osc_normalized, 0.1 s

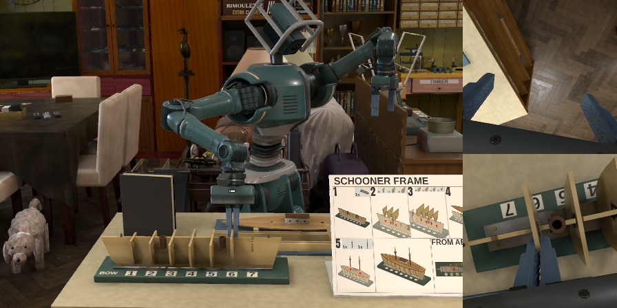R 369 -668 104, 20 -27 -94, -80 -60 0, 4. L 404 101 317, 0 0 -100, 0 100 0, 110. Base. Camera 1262 -1717 667, -63 74 -25, 76 65 -2

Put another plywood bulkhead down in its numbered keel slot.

[0.000, 0.000, -0.031, 0.000, 0.000, 0.000, 1.00, 0.000, 0.000, 0.000, 0.000, 0.000, 0.000, -1.00, 0.000, 0.000, 0.000]
